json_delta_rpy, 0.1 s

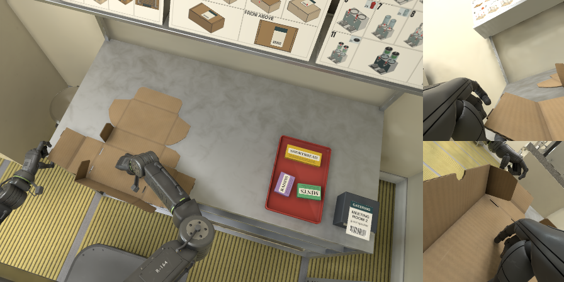R 491 -30 733, 0 0 -100, 12 99 0, 48, tips 12 -2 104, 13 82 105, 5 37 63, -8 34 56, -18 33 50. L 474 257 761, 66 -22 -72, -74 -32 -59, 28, tips 13 -11 90, 13 -68 92, 6 -37 63, -8 -34 56, -18 -33 50. Base. Camera 248 -393 1829, 38 9 -92, 28 -96 2

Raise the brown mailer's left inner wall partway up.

{"right": {"grip": 0.59}, "left": {"position": {"x": 0.5, "y": -8.8, "z": 7.6}, "grip": 0.36}}
